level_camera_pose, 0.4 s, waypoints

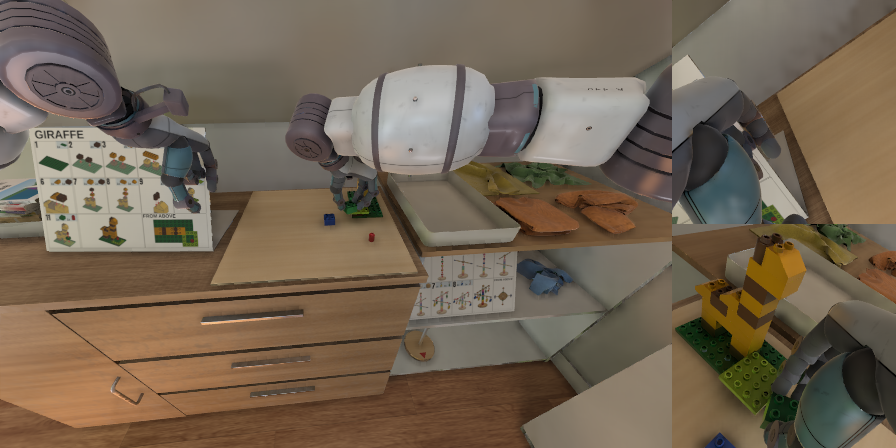R 38 310 518, -9 98 19, 90 0 43, 26, tips 21 34 153, 31 80 154, 6 81 154. L -267 224 397, -1 100 -1, 6 -1 -100, 40, tips 22 -16 145, 22 -100 147, 9 -54 93. Base. Camera 1247, 0 59 80, 100 0 0
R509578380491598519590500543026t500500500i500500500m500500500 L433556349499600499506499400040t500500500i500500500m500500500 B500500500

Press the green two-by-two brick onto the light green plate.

R513577386498598521599499515011t503529490i499481493m499491496 L433556349499600499506499400041t500500501i500499501
